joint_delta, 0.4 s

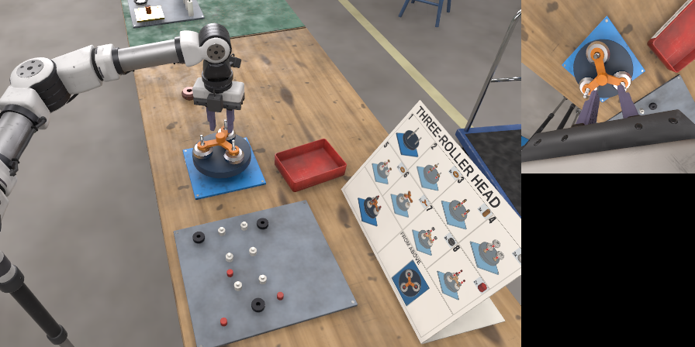R joints -90 97 84 82 84 97 109, 628 437 153, 0 0 -100, 98 -20 0, 33. Torso joints 630. Base. Camera 706 -386 842, 2 69 -72, 100 -2 1

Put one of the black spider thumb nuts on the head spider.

R518514498528484500290503 B500500500
